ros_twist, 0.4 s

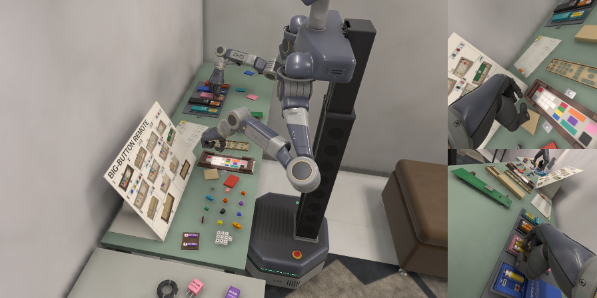R 462 -355 17, 0 10 -99, 2 99 10, 4, tips 18 33 106, 18 61 108, 6 44 72, -10 40 62, -21 39 56. L 368 202 94, 0 0 -100, -92 39 0, 4, tips 17 -33 106, 18 -61 108, 7 -43 74, -10 -40 66, -22 -39 59. Base. Camera 164 1177 915, 13 -76 -63, -98 -19 3

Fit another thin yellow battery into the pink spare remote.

right_twist: {linear: {x: -0.001, y: -0.001, z: 0.010}, angular: {x: -0.10, y: 0.00, z: 0.01}}
right_gripper: {position: 0.004}
right_thumb: {thumb_x: 0.000, thumb_y: 0.000, thumb_z: 0.000}
right_index: {index_x: 0.000, index_y: 0.000, index_z: 0.000}
right_middle: {middle_x: 0.000, middle_y: -0.001, middle_z: 0.003}
right_ring: {ring_x: 0.000, ring_y: 0.000, ring_z: 0.007}
right_little: {little_x: 0.000, little_y: 0.000, little_z: 0.003}
left_twist: {linear: {x: 0.000, y: 0.000, z: 0.000}, angular: {x: 0.00, y: 0.00, z: 0.00}}
left_gripper: {position: 0.004}
left_thumb: {thumb_x: 0.000, thumb_y: 0.000, thumb_z: 0.000}
left_index: {index_x: 0.000, index_y: 0.000, index_z: 0.000}
left_middle: {middle_x: 0.000, middle_y: 0.000, middle_z: 0.000}
left_ring: {ring_x: 0.000, ring_y: 0.000, ring_z: 0.000}
left_little: {little_x: 0.000, little_y: 0.000, little_z: 0.000}
cmd_vel: {linear: {x: 0.000, y: 0.000}, angular: {z: 0.000}}
